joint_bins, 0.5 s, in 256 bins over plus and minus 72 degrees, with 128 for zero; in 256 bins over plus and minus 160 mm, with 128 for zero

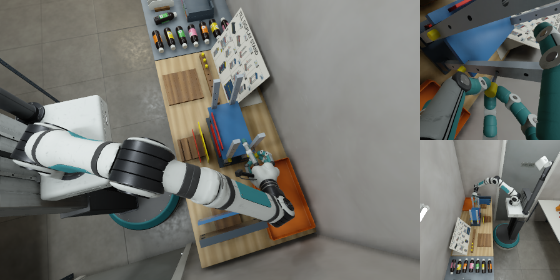R joints 29 58 71 50 78 -60, 680 -131 261, 17 76 -62, 97 -1 26, 9, tips 0 -12 145, 89 -29 145, 8 12 146, -7 10 145, -89 -29 145. Torso joints 838. Base. Camera 433 -253 1026, 11 29 -95, 96 -26 3

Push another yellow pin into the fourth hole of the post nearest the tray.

127 129 128 129 126 127 10 128 128 128 128 128 128 128 128 128 128 128 128 128 128 128 128 128 128 128
